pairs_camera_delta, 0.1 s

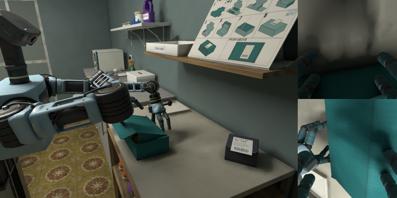R -85 71 886, 55 68 48, -73 67 -12, 96, tips 19 -56 131, 19 56 131, -19 57 131, -19 -56 131. L 70 150 984, 23 97 3, 35 -6 -93, 80, tips 18 48 131, 19 -48 131, -19 -48 131, -19 48 131. Base. Camera 1403, -4 -94 -33

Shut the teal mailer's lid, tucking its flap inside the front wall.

R: position x=+9 y=+10 z=+8 rotation rx=+0.6 ry=+0.3 rz=-1.1 thumb thumb_x=+0 thumb_y=+0 thumb_z=+0 index index_x=+0 index_y=+0 index_z=+0 middle middle_x=+0 middle_y=-1 middle_z=+0 ring ring_x=+0 ring_y=+0 ring_z=+0 | L: position x=+0 y=+0 z=+0 grip=+1 thumb thumb_x=+0 thumb_y=+0 thumb_z=+0 index index_x=+0 index_y=+0 index_z=+0 middle middle_x=+0 middle_y=+0 middle_z=+0 ring ring_x=+0 ring_y=+0 ring_z=+0 | base forward=+0 left=+0 turn_left=+0.0
